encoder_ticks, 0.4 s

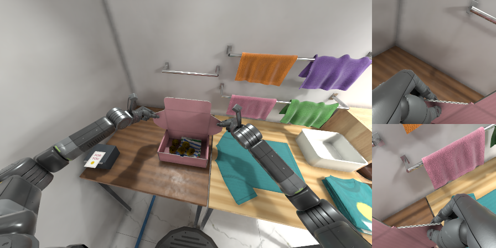R joints 38 27 -41 104 12 -65 112, 590 -90 968, 47 67 -57, 75 -65 -14, 0, tips 13 42 124, 16 54 126, 7 45 63, -10 43 57, -22 41 52. L joints 46 54 -49 95 46 -39 98, 608 250 969, 39 -72 -57, -82 -56 14, 0, tips 14 -40 124, 17 -52 126, 6 -45 63, -10 -43 57, -22 -41 52. Torso joints 328. Base. Head 8 42. Camera 84 13 1425, 72 10 -69, 14 -99 0
2483,2352,1578,3230,2185,1303,3323,0,13,42,124,16,54,126,7,45,63,-10,43,57,-22,41,52,2571,2661,1486,3130,2567,1609,3158,0,14,-40,124,17,-52,126,6,-45,63,-10,-43,57,-22,-41,52,328,0,0,2048,2139,2527

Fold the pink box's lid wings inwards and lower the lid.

2476,2353,1567,3234,2158,1326,3315,0,20,54,120,19,36,119,7,45,63,-10,42,57,-22,41,51,2552,2659,1495,3147,2507,1622,3177,0,20,-54,120,19,-36,120,6,-45,63,-11,-43,57,-22,-41,51,328,0,0,2048,2140,2527
